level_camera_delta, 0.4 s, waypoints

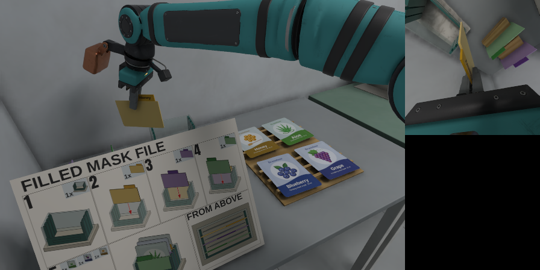R -214 304 619, -30 95 10, -25 2 -97, 3. Camera 527, -3 56 83, 100 5 0

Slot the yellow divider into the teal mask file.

R575498580498434495497
